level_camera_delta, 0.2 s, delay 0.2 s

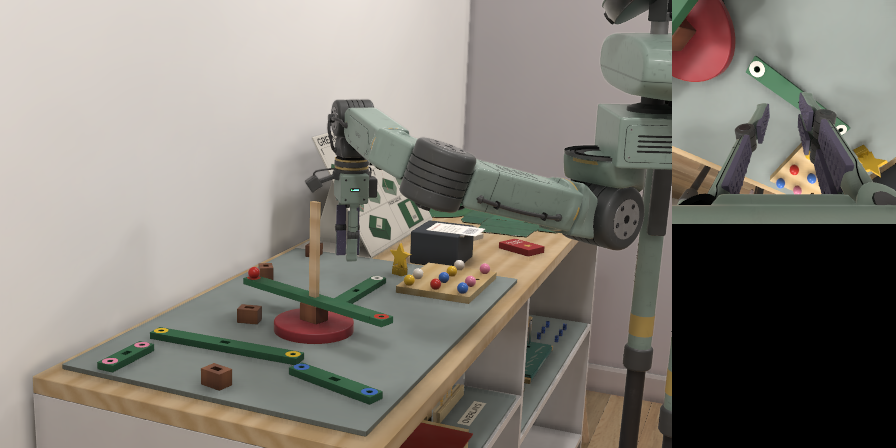R 34 470 1742, 0 100 0, -16 0 99, 33. Base. Camera 585, 0 24 97, 100 -2 0

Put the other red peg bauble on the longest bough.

R595511529500471500500 B500500500
